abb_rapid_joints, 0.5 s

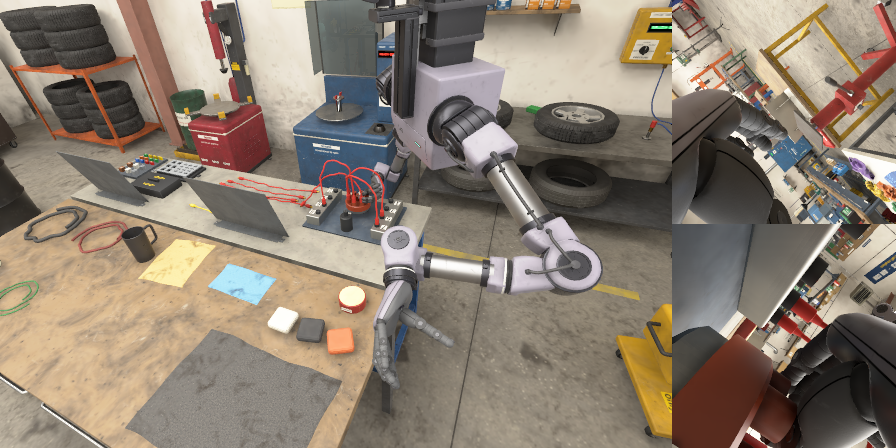R joints -32 30 33 -38 104 -72, 107 -404 111, 94 34 -4, -34 94 -5, 12, tips 16 32 124, 21 59 125, 5 58 125, -12 44 55, -28 40 51. L joints -27 62 131 -18 -101 0, 319 585 446, -25 95 -18, -93 -19 30, 96, tips 15 12 123, 26 -105 124, 5 -106 125, -16 -106 122, -40 -102 103. Torso joints 693. Base. Camera 503 883 1019, -16 -77 -61, -96 26 -8
T_ROB_R: MoveAbsJ [-31.6,30.3,33.5,-38.2,104.4,-72.2], vmax, fine, tool0;
T_ROB_R: g_MoveTo 11.6;
T_ROB_R: Set_thumb [15.6,31.9,124.4];
T_ROB_R: Set_index [21.5,58.8,125.2];
T_ROB_R: Set_middle [5.0,58.2,124.9];
T_ROB_R: Set_ring [-11.9,43.7,55.2];
T_ROB_R: Set_little [-27.7,39.9,51.1];
T_ROB_L: MoveAbsJ [-26.8,62.0,130.9,-17.8,-100.9,-0.3], vmax, fine, tool0;
T_ROB_L: g_MoveTo 96.0;
T_ROB_L: Set_thumb [15.0,12.0,123.1];
T_ROB_L: Set_index [25.9,-105.4,124.4];
T_ROB_L: Set_middle [5.0,-106.2,125.3];
T_ROB_L: Set_ring [-16.1,-106.4,121.7];
T_ROB_L: Set_little [-39.7,-102.0,103.2];
Set_torso [692.8];
Set_base [0.0,0.0,0.0];

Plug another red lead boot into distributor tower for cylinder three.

T_ROB_R: MoveAbsJ [-31.8,30.3,33.7,-38.2,104.3,-72.2], vmax, fine, tool0;
T_ROB_R: g_MoveTo 0.0;
T_ROB_R: Set_thumb [17.6,62.9,110.4];
T_ROB_R: Set_index [20.4,42.5,118.3];
T_ROB_R: Set_middle [5.0,43.7,117.8];
T_ROB_R: Set_ring [-11.7,43.7,55.1];
T_ROB_R: Set_little [-27.5,40.0,51.1];
T_ROB_L: MoveAbsJ [-26.8,61.8,130.8,-17.9,-100.8,-0.4], vmax, fine, tool0;
Set_base [0.0,0.1,0.0];
